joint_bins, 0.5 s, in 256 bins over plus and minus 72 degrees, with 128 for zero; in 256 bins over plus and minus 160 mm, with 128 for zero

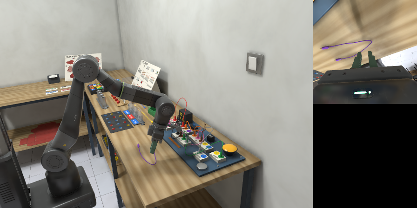R joints 18 34 80 4 84 12, 459 -186 874, -27 16 -95, -51 -86 0, 20. Torso joints 314. Base. Camera 52 -1012 1483, 44 81 -38, 87 -49 -6

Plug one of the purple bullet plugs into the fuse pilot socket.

130 125 124 150 130 183 46 128 128 128 128
